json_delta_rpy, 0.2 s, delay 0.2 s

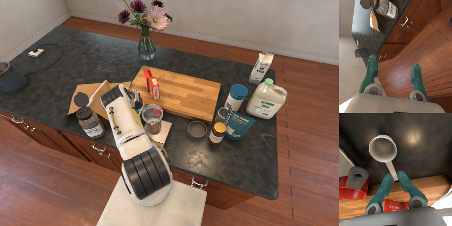R 341 -625 39, 3 -26 -97, 99 10 1, 8. L 520 15 355, 24 -64 -73, -34 65 -68, 72. Camera -34 -72 917, 18 -55 -82, -95 -32 0

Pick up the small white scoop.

{"right": {"position": {"x": -3.8, "y": 18.1, "z": 4.6}, "rotation": {"roll": -0.1, "pitch": -0.2, "yaw": -17.4}, "grip": 0.00}}
